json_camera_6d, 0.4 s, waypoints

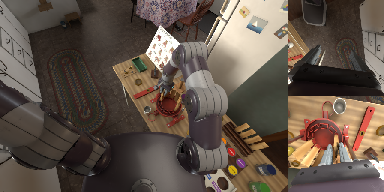R 140 -28 900, 0 50 86, -74 -58 33, 24. L -438 122 609, 0 50 86, -100 0 0, 94. Base. Camera 960, 0 -50 -87
{"right": {"position": [0.140, -0.028, 0.900], "rotation": [-0.667, 0.643, -0.375, -0.745, -0.578, 0.334], "gripper": 0.024}, "left": {"position": [-0.438, 0.122, 0.609], "rotation": [-0.003, 0.864, -0.504, -1.000, -0.004, -0.002], "gripper": 0.094}, "base": [0.000, 0.000, 0.000]}

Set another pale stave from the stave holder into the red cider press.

{"right": {"position": [0.140, -0.040, 0.879], "rotation": [-0.668, 0.643, -0.375, -0.745, -0.578, 0.334], "gripper": 0.024}, "left": {"position": [-0.438, 0.123, 0.609], "rotation": [-0.003, 0.864, -0.503, -1.000, -0.005, -0.003], "gripper": 0.094}, "base": [0.000, 0.000, 0.000]}
